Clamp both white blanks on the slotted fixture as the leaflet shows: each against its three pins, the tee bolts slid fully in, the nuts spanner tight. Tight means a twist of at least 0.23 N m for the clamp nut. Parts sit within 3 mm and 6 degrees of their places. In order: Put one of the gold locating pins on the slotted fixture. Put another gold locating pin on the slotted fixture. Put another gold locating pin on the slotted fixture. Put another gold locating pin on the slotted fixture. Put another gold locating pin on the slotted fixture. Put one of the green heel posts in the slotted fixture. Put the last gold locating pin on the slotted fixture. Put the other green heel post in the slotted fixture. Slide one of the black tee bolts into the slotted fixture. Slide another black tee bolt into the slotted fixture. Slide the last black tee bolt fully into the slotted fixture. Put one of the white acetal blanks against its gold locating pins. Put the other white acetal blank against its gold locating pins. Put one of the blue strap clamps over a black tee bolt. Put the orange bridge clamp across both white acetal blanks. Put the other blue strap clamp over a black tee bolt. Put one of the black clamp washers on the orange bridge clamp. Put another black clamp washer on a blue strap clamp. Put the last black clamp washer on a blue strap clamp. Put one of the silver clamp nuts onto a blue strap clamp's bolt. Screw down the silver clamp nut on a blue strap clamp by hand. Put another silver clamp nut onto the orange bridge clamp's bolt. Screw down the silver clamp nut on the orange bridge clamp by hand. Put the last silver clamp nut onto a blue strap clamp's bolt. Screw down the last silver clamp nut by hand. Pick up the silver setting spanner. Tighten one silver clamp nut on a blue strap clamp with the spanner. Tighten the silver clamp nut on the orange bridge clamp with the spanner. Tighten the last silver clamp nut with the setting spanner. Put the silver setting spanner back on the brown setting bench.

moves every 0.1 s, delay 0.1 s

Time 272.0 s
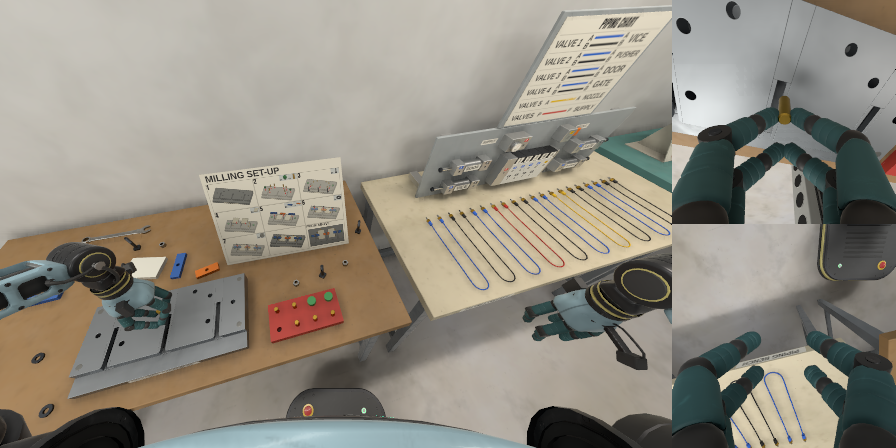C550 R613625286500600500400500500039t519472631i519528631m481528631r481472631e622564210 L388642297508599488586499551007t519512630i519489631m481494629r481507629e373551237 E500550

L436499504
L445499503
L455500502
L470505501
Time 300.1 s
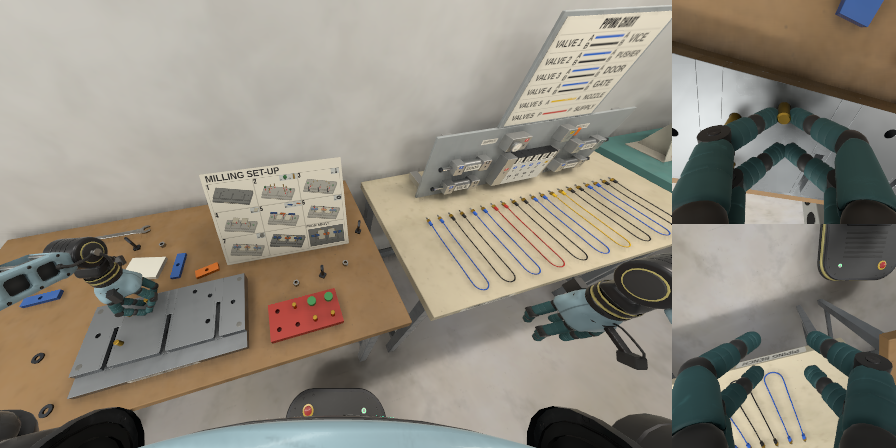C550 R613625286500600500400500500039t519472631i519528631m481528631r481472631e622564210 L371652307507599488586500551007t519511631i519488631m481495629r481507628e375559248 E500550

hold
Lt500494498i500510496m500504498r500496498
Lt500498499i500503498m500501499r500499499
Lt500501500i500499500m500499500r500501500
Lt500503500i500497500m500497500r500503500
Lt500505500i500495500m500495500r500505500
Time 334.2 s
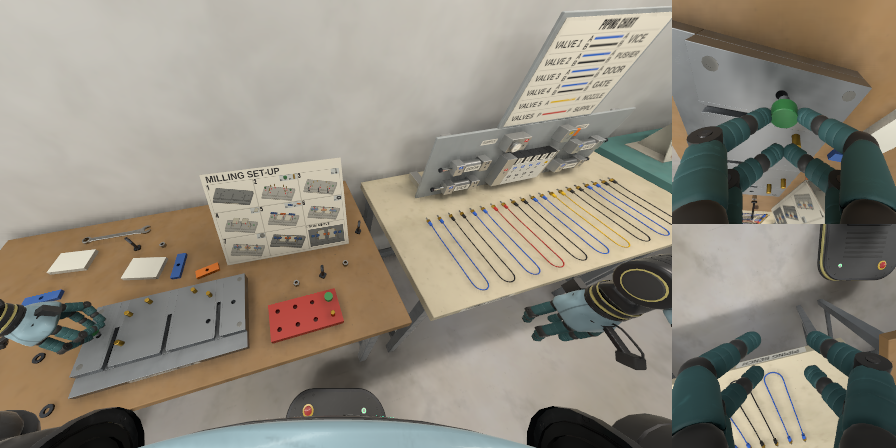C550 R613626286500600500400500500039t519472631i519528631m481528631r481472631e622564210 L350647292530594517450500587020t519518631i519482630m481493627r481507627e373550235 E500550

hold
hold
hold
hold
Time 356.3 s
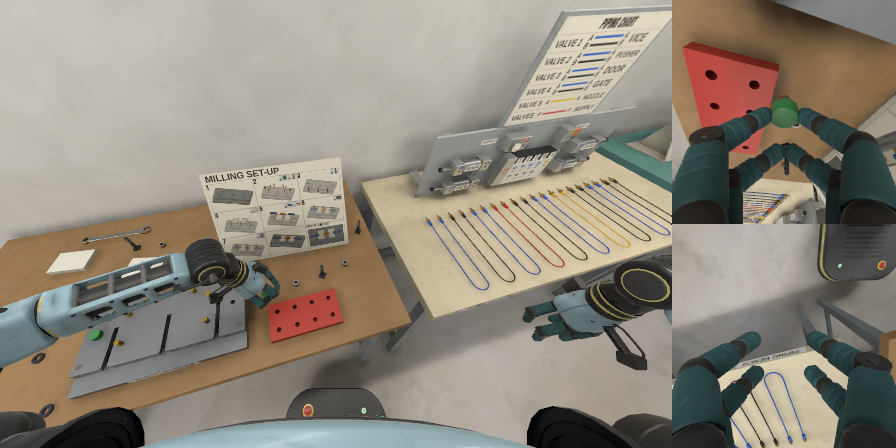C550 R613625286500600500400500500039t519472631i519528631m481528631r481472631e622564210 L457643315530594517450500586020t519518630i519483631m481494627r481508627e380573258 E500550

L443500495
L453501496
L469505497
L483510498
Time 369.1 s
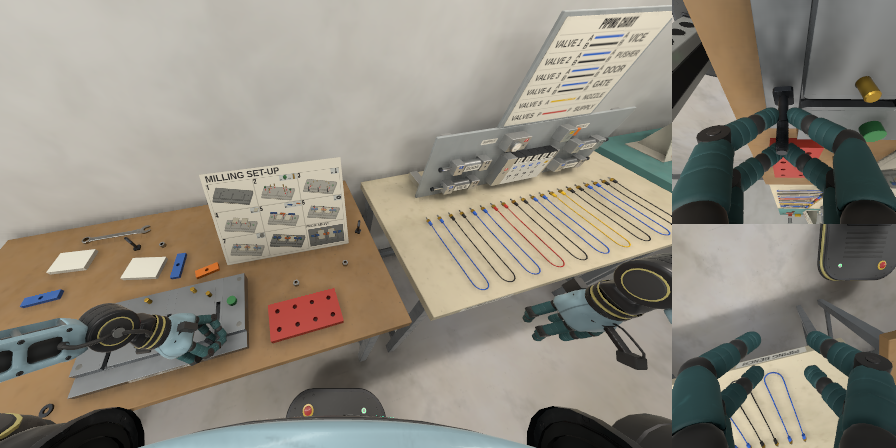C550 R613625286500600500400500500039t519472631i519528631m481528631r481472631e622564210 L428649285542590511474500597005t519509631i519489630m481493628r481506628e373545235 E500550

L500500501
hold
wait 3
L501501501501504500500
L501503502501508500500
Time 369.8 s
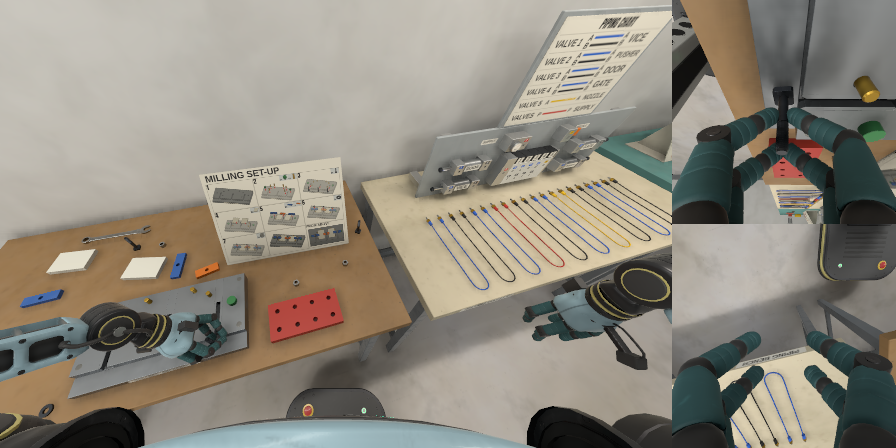C550 R613625286500600500400500500039t519472631i519528631m481528631r481472631e622564210 L428649285542590511474500597005t519509631i519489630m481493628r481506628e373546235 E500550

L501504503500508500500
L500504502500506500500
L500503501
hold
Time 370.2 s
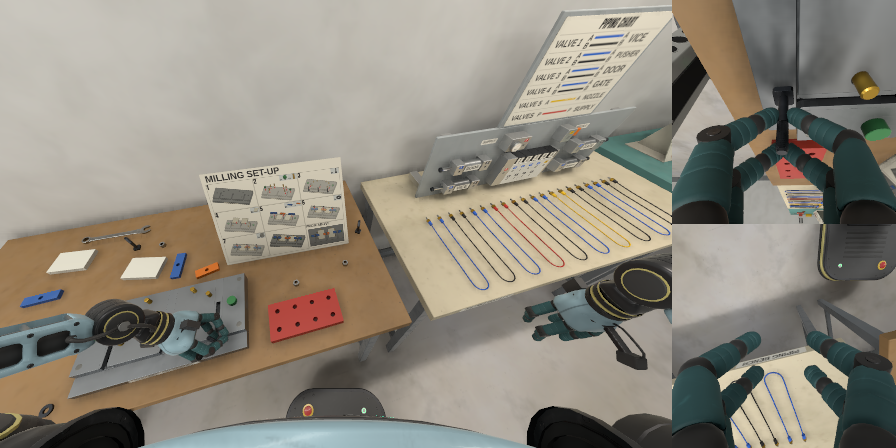C550 R613625286500600500400500500039t519472631i519528631m481528631r481472631e622564210 L428650286543590508481500598005t519509631i519489630m481493628r481506628e373548237 E500550

hold
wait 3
L500501499
hold
hold
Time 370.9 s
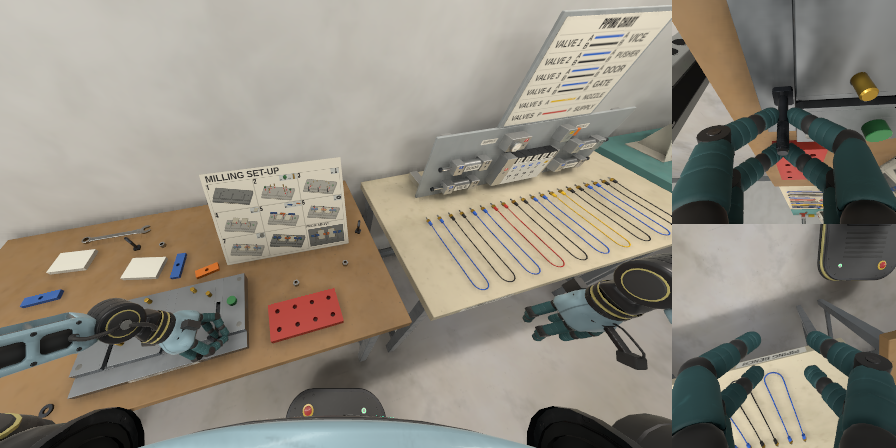C550 R613625286500600500400500500039t519472631i519528631m481528631r481472631e622564210 L428651286543590508482500598005t519510631i519489630m481493628r481506628e373548237 E500550

L500500499
L500499499
L499499500
L499499502
L499500503
hold
L499500502
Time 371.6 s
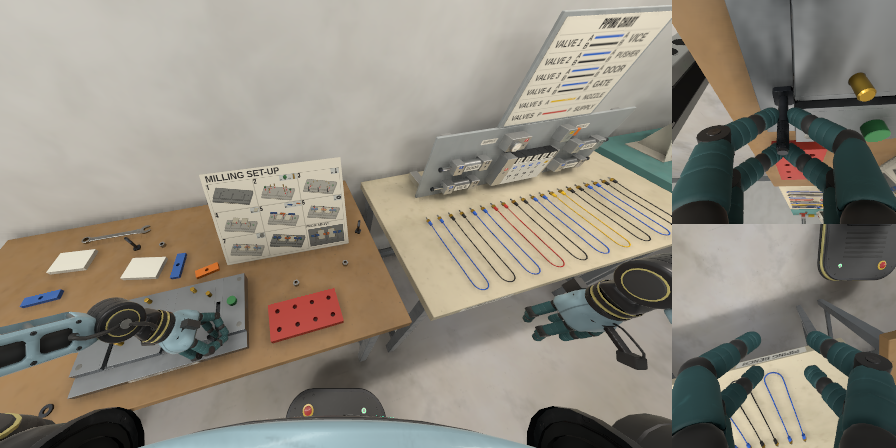C550 R613625286500600500400500500039t519472631i519528631m481528631r481472631e622564210 L428651287543590508482500598005t519510631i519489630m481493628r481506628e373548237 E500550

L499500502
L499500503
L499500504
hold
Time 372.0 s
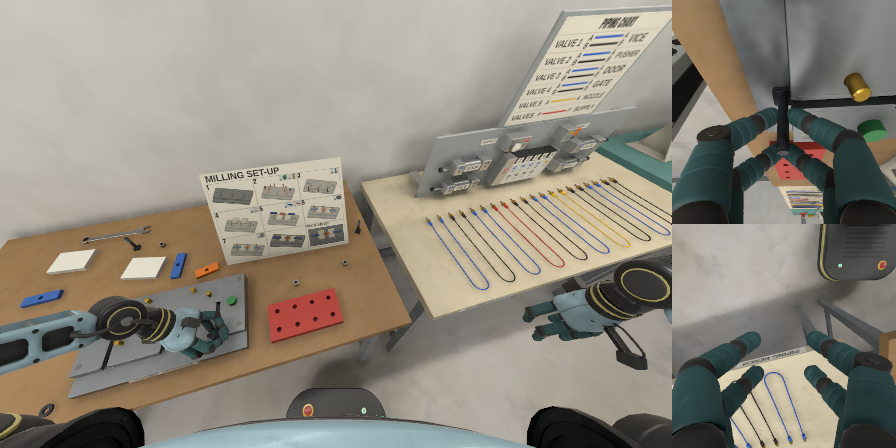C549 R613625286500600500400500500039t519472631i519528631m481528631r481472631e622564210 L428651288543590508482500598005t519510631i519489630m481493628r481506628e373549237 E500550

L499500502
hold
hold
hold
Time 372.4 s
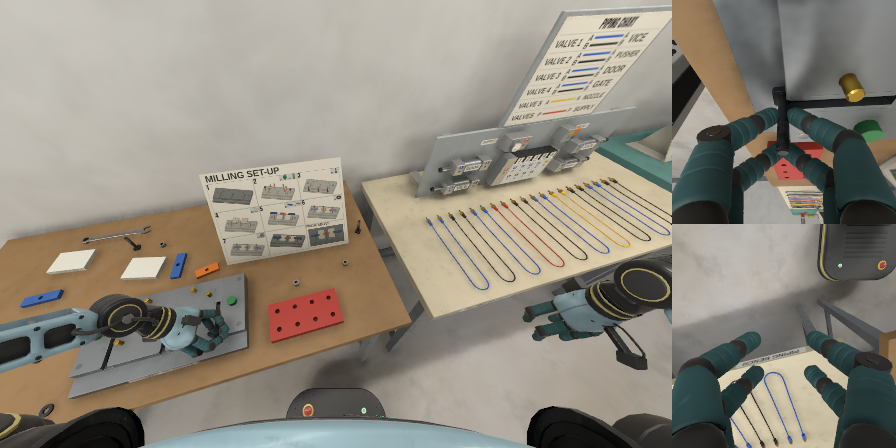C549 R613625286500600500400500500039t519472631i519528631m481528631r481472631e622564210 L427651289543590508482500598005t519510631i519489630m481493628r481506628e373549238 E500550

Lt500495498i500509496m500504498r500496498
Lt500498500i500503499m500501500r500499500
Lt500501500i500499500m500499500r500501500
Lt500503500i500497500m500497500r500503500
Lt500503500i500497500m500498500
hold
Lt500502500i500499500m500498501r500502501
Lt500502500m500496502r500504502
L500500500t500502500m500495502r500505502
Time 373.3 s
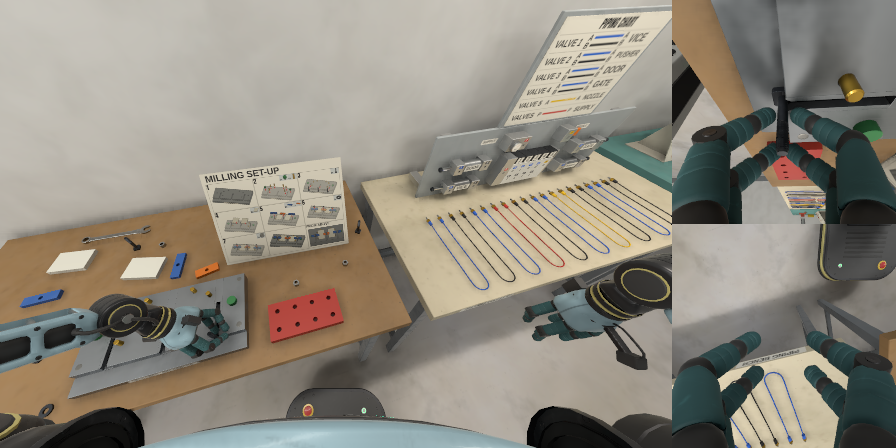C550 R613625286500600500400500500039t519472631i519528631m481528631r481472631e622564210 L427651289543590508482500598012t519513631i519485631m481491629r481509628e373549237 E500550

L499500504r500505502
L497499509m500497501
L495499517
L493499523
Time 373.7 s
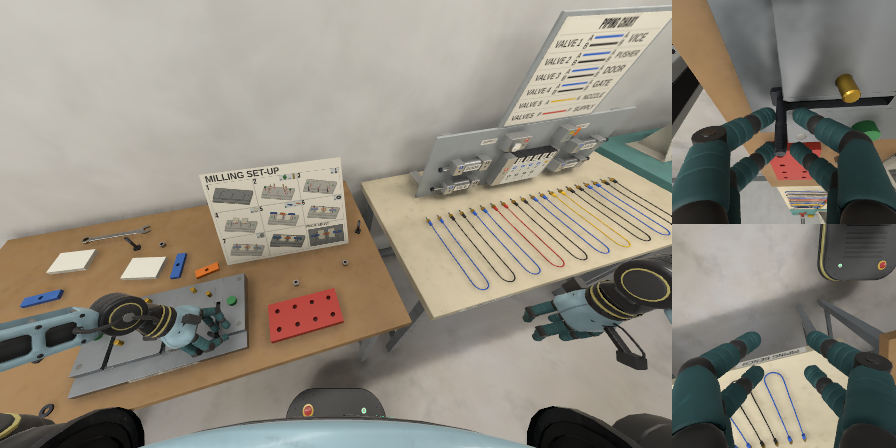C549 R613625286500600500400500500039t519472631i519528631m481528631r481472631e622564210 L427651290543590508482500598014t519515631i519485631m481486630r481514631e373550238 E500550

L492500529
L491500532r500501500
L491500533
L491499532
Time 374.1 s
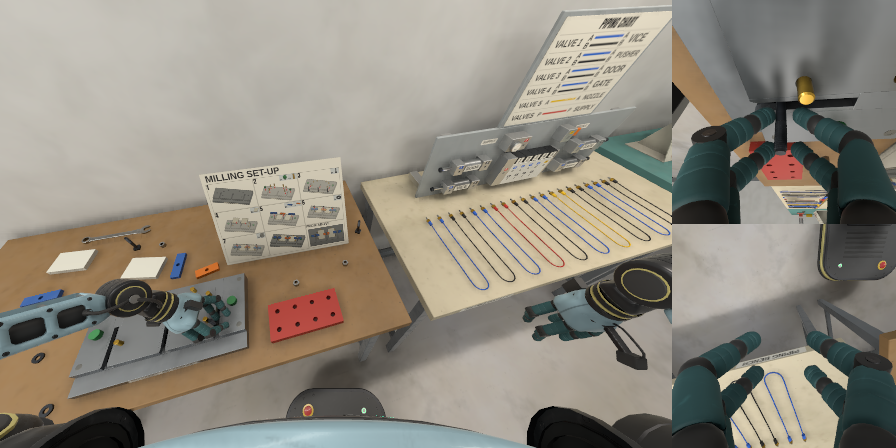C550 R613625286500600500400500500039t519472631i519528631m481528631r481472631e622564210 L425651298543590507483500598014t519515631i519485631m481485631r481515631e373554241 E500550

L492499528
L493499524
L495499519
L497500513
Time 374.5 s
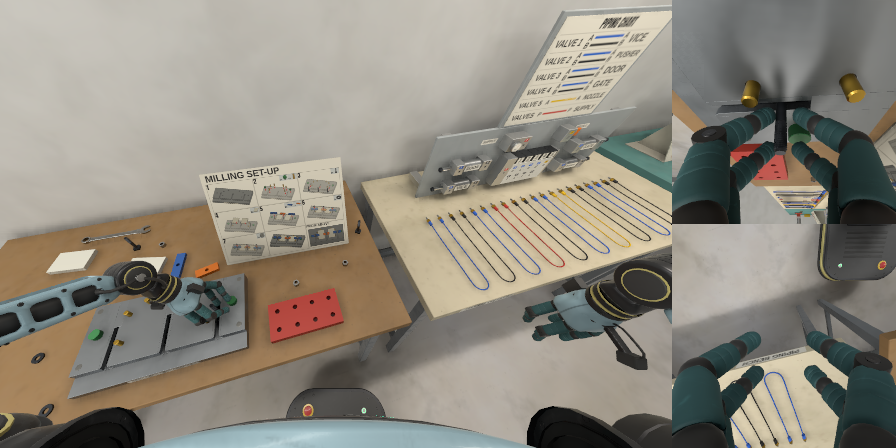C550 R613625286500600500400500500039t519472631i519528631m481528631r481472631e622564210 L422651307543590507483500598014t519515631i519485631m481485631r481515631e374559244 E500550

L498500506
L500500499
L500499496
hold
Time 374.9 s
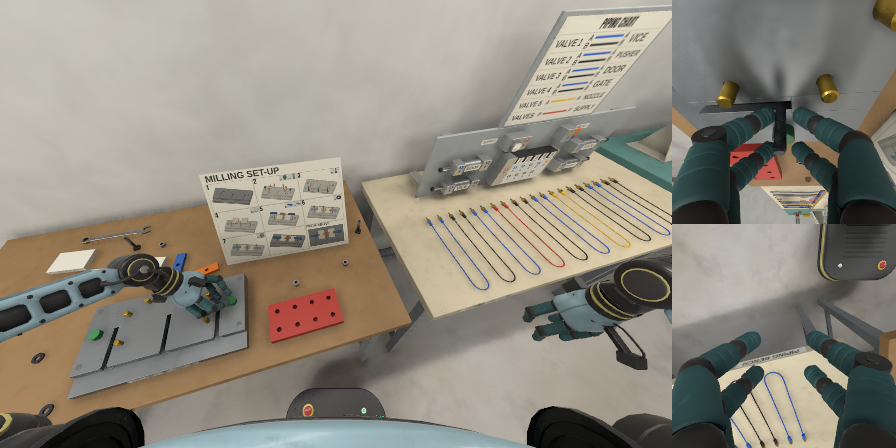C550 R613625286500600500400500500039t519472631i519528631m481528631r481472631e622564210 L421651310543590508483500598014t519515631i519485631m481485631r481515631e374561246 E500550

Lm500499500
hold
hold
R500491499 Lt500504500i500496500m500496500r500504500
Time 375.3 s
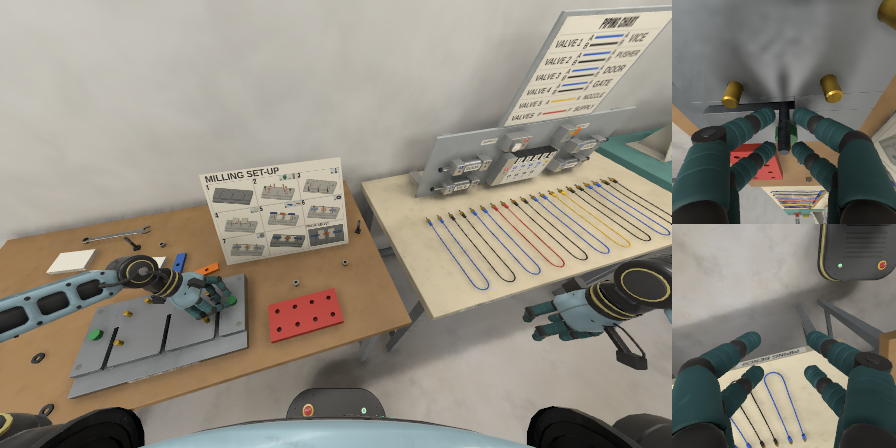C550 R613625286500600500400500500039t519472631i519528631m481528631r481472631e622564210 L421651310543590508482500598014t519515631i519485631m481485631r481515631e374560245 E500550

R500483499
R500478499
R500479499 L500499499
R500485499 L500493499
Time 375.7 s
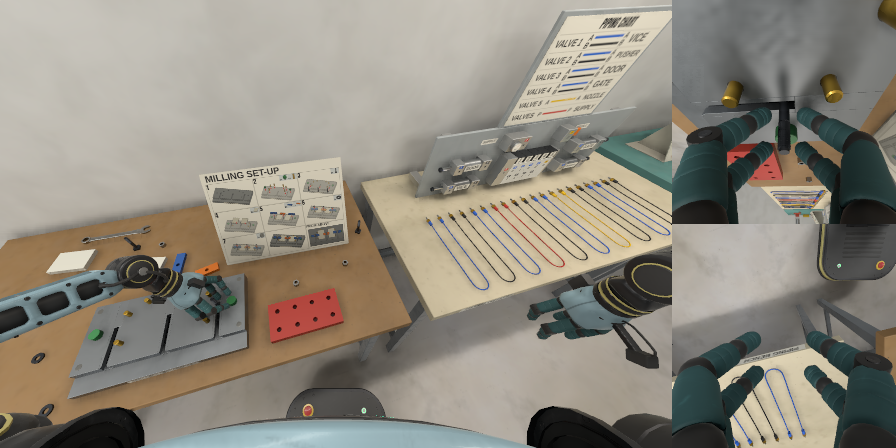C550 R613621286500600500400500500039t519472631i519528631m481528631r481472631e622563210 L422651310543590508482500598022t519519631i519481631m481481631r481519631e374560245 E500550

L500485499
L500475499
L499465498500500501500
L494453494499500506500
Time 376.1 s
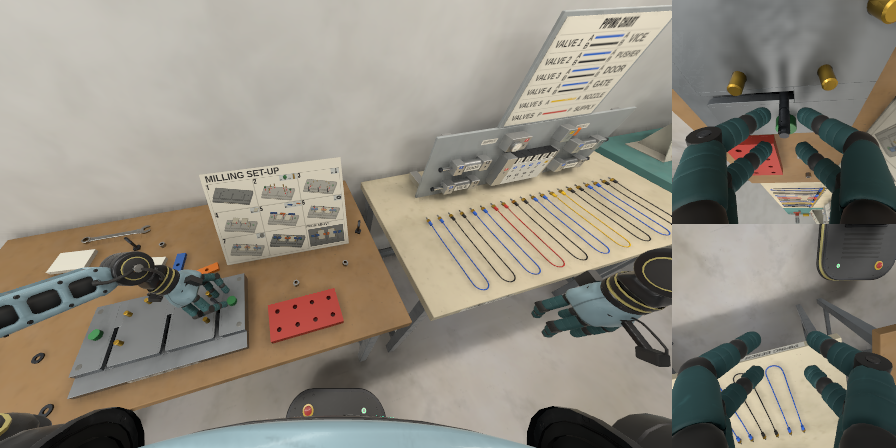C550 R613618286500600500400500500039t519472631i519528631m481528631r481472631e622563209 L422646310543590508482500598022t519519631i519481631m481481631r481519631e374558244 E500550

L485444488498500512500
L468448475497500518500
L452458463496500521500e503457462
L441474455495500522500
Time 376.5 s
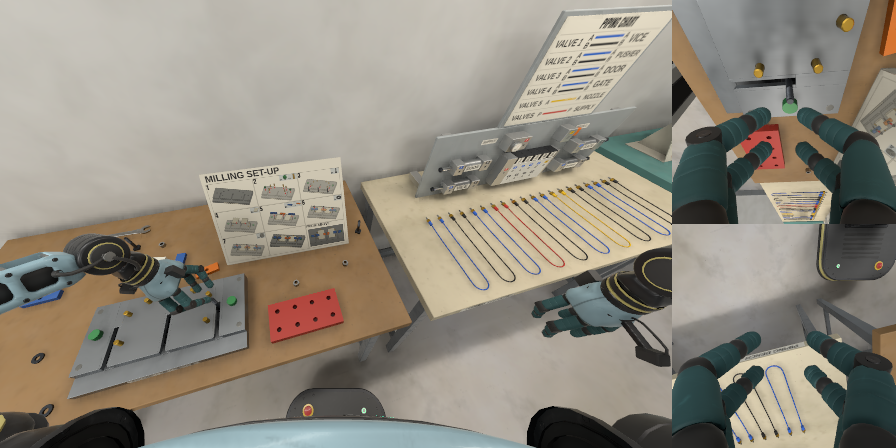C550 R613618286500600500400500500039t519472631i519528631m481528631r481472631e622563209 L416630305531595507482499598022t519519631i519481631m481481631r481519631e373548238 E500550

L439486453495500521500
L445495458495500518500
L454498464496501516500
L465500473497500512500
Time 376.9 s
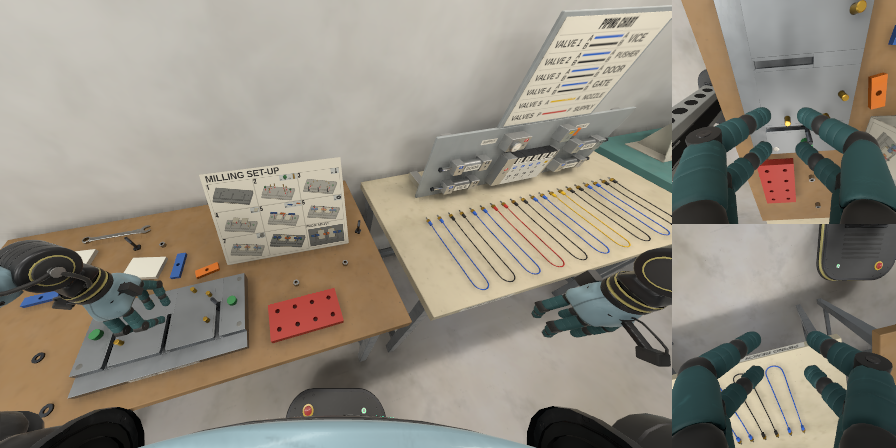C549 R613618286500600500400500500039t519472631i519528631m481528631r481472631e622563210 L398626293510599503482499598022t519519631i519481631m481481631r481519631e375536227 E500550

L475500481498500509500
L485500489
hold
hold
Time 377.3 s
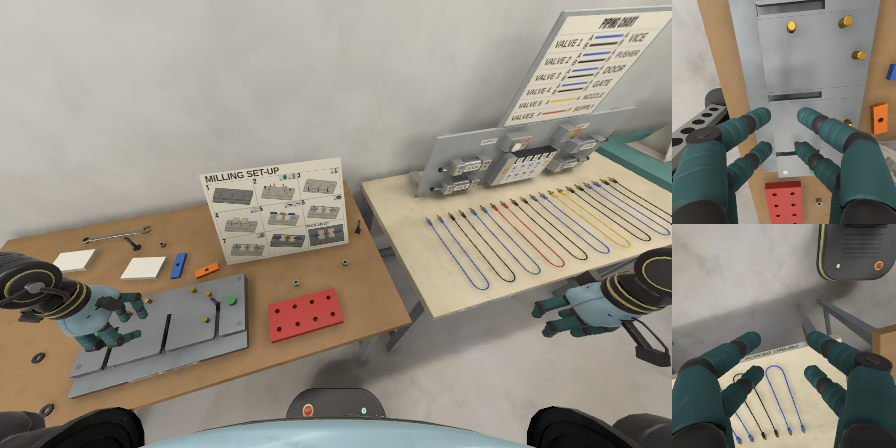C549 R613618286500600500400500500039t519472631i519528631m481528631r481472631e622563210 L390626287501600501482499598022t519519631i519481631m481481631r481519631e377530223 E500550

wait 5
R501500500
hold
hold
hold
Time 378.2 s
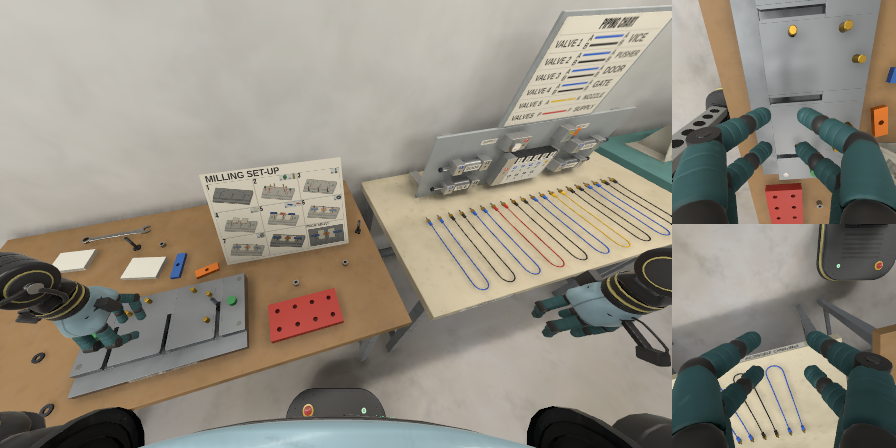C549 R614618286500600500400500500039t519472631i519528631m481528631r481472631e622563210 L389626286500600500482500598022t519519631i519481631m481481631r481519631e378530222 E500550

hold
B501502505
B503507518
B505515536
L497501500 B507522552
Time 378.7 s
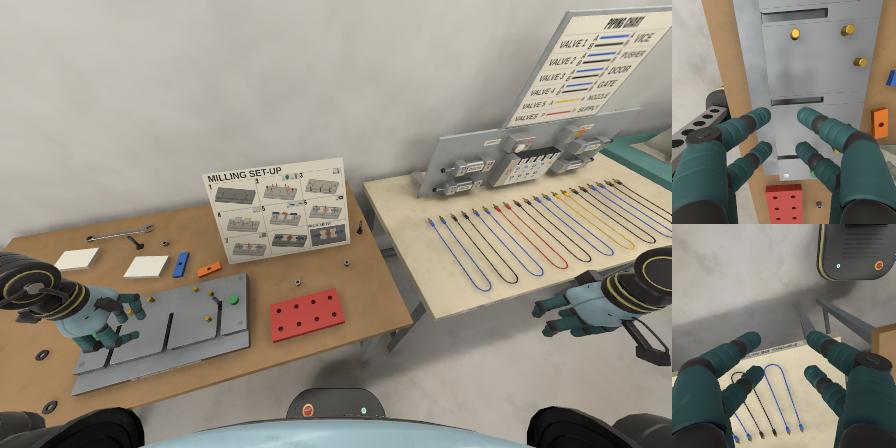C549 R613618286500600500400500500039t519472631i519528631m481528631r481472631e621563210 L389625286500600500482500598022t519519631i519481631m481481631r481519631e377530223 E500550

B508525562
B508526564
B508523557
B506518543
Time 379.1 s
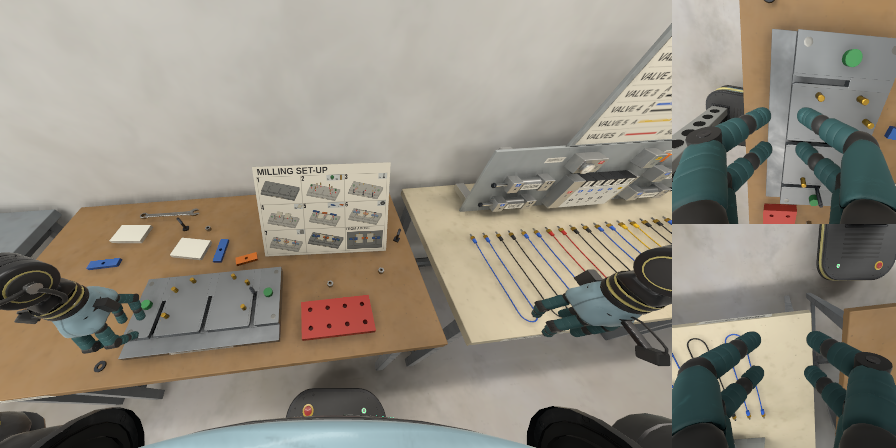C550 R613618286500600500400500500039t519472631i519528631m481528631r481472631e621563213 L389626286500600500482500598022t519519631i519481631m481481631r481519631e376530220 E500550

B503509524
B505503508
B516500500
B531499499
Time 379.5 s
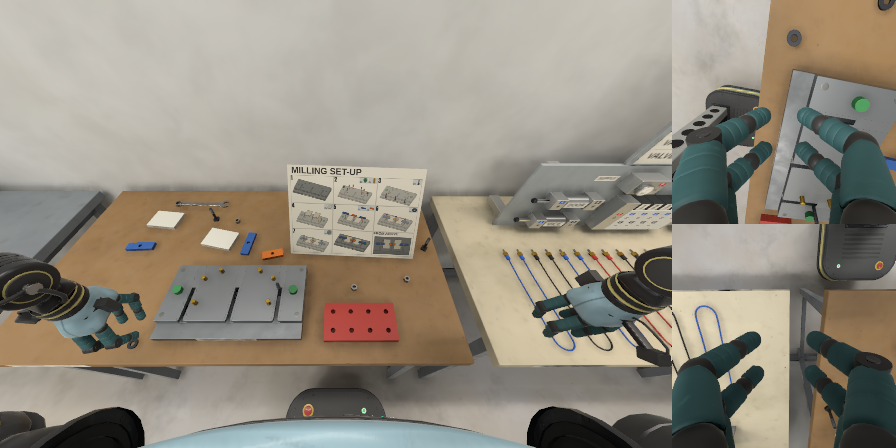C549 R614618286500600500400500500039t519472631i519528631m481528631r481472631e623563210 L390626286501600501482500598022t519519631i519481631m481481631r481519631e379530222 E500550

B542499499
B546500499
B542501500
B530500500
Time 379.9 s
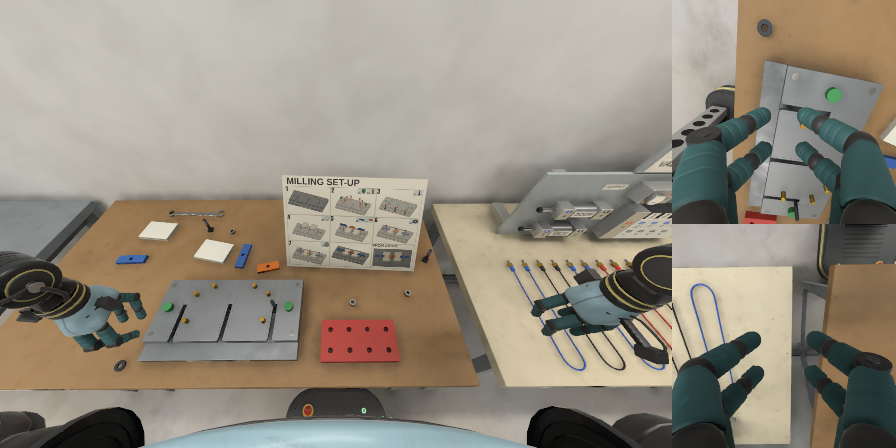C549 R613618287500600500400500500039t519472631i519528631m481528631r481472631e622563214 L389626287500600501482499598022t519519631i519481631m481481631r481519631e377530227 E500550

B514500500
hold
hold
hold
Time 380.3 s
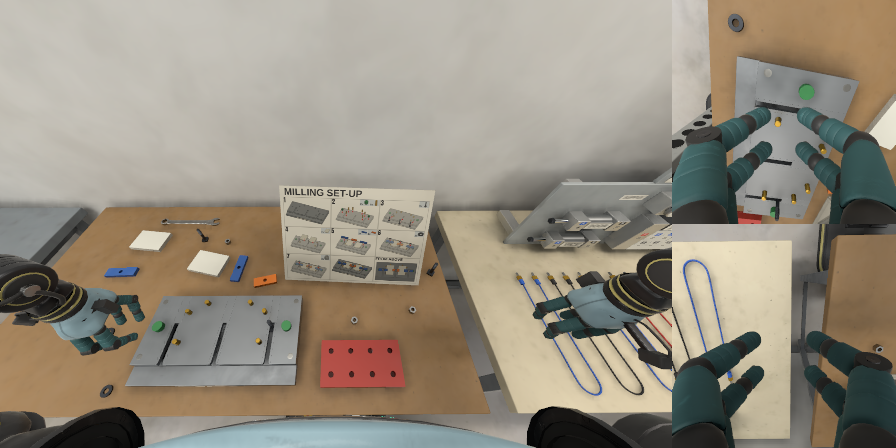C550 R614618284500600500400500500039t519472631i519528631m481528631r481472631e622563206 L389626284500600500482500598022t519519631i519481631m481481631r481519631e378529219 E500550

hold
hold
hold
hold
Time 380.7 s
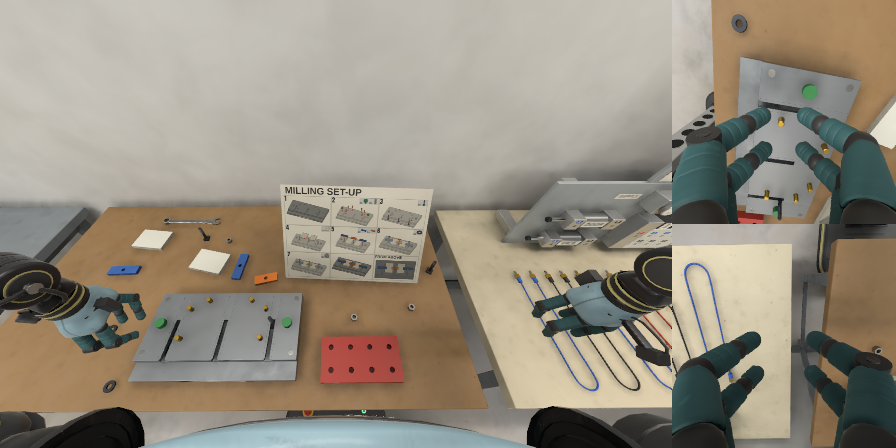C550 R614618286500600500400500500039t519472631i519528631m481528631r481472631e622563210 L389626286500600500482500598022t519519631i519481631m481481631r481519631e378530222 E500550

hold
hold
hold
hold
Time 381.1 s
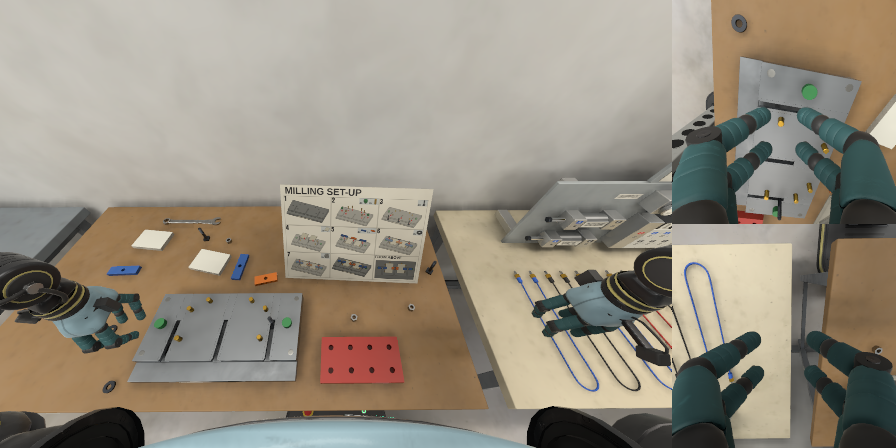C549 R614618286500600500400500500039t519472631i519528631m481528631r481472631e622563210 L389626286500600500482500598022t519519631i519481631m481481631r481519631e378530223 E500550

R492500501501497501500t500505500i500495500m500495500r500505500
R482500501502494503500
R467500503504489506500t500505500i500494500m500494500r500506500
R454500507505484508500t500506500i500494500m500494500r500506500e502502507
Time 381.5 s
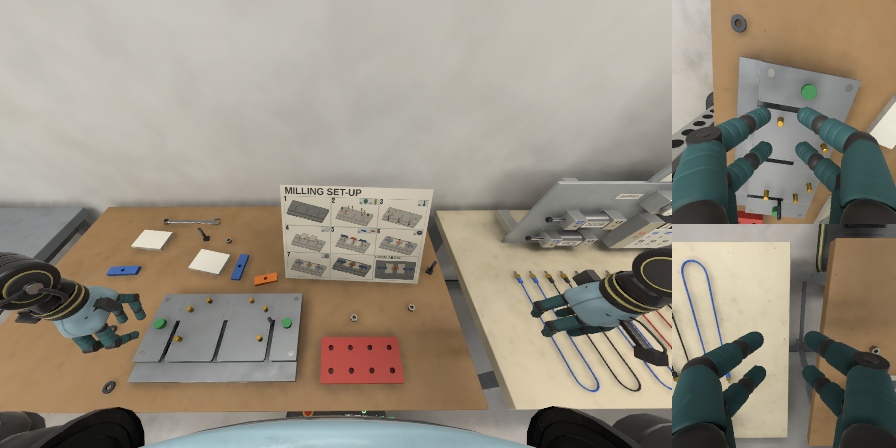C550 R612618286499600501400499497033t519476631i519525631m481525631r481475631e622563210 L389626286500600500482500598022t519519631i519481631m481481631r481519631e378530222 E500550

R440499515508479510500t500504499i500494499m500494499r500506499e505502515
R431499524510475511500t500513495i500482493m500482493r500518493
R428500537512472512500t500505499i500493498m500493498r500507498
R431500550514470513500t500509497i500487495m500487495r500513495
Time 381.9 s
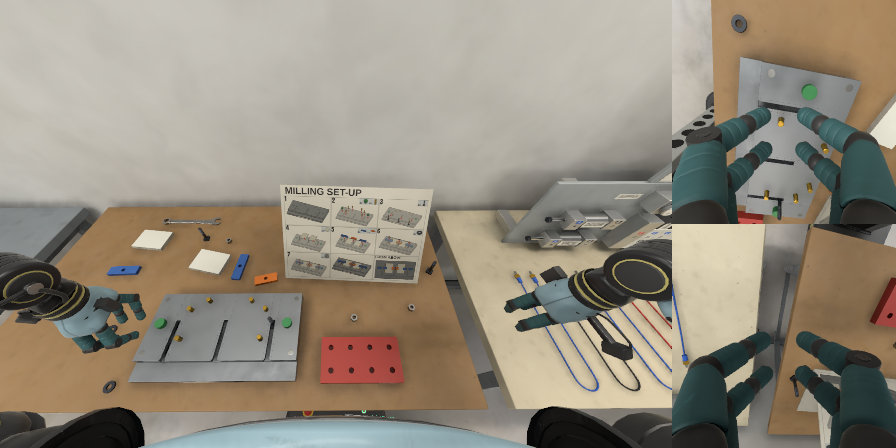C549 R596618291490599507403491478016t519483630i519516630m481516630r481484630e624563214 L389626286500600500482500598022t519519631i519481631m481481631r481519631e378530223 E500550

R442503565516469513500t500494502i500508503m500508503r500492503
R456506576518470513500t500494502
R474513584520470512500
R488521586521471511500
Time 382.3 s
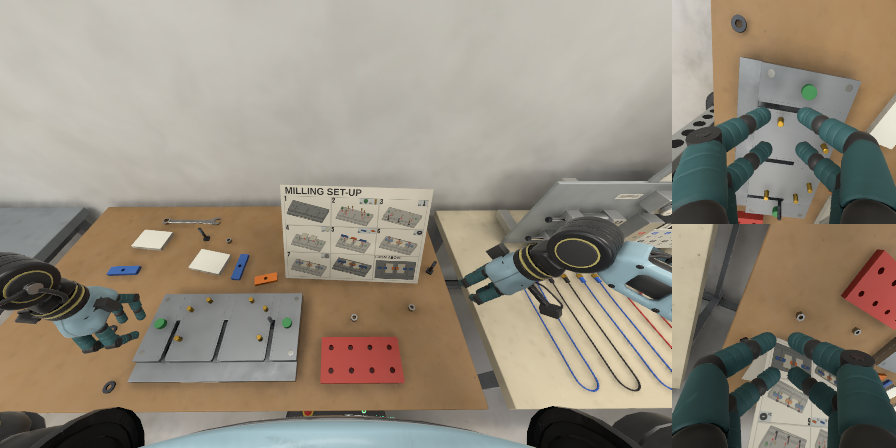C550 R576619308474595515417485446013t519484630i519514629m481514629r481486629e628556235 L389626286500600500482500598022t519519631i519481631m481481631r481519631e378530222 E500550

R500531578522474510500
R506539566521477508500
R509543547520481506500
R508542530517485504500
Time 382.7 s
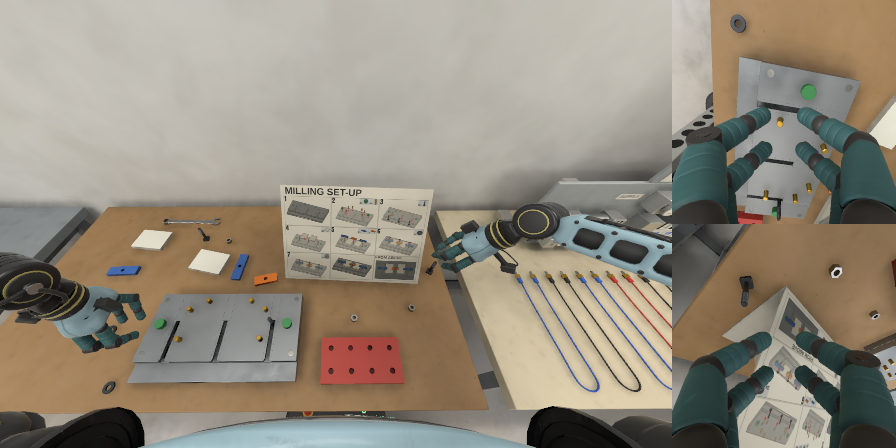C550 R573627333457588522439490422020t519482631i519518631m481518631r481482631e626550255 L389626286500600500482500598022t519519631i519481631m481481631r481519631e378530222 E500550

R506534515
R504525506507496501500
hold
hold
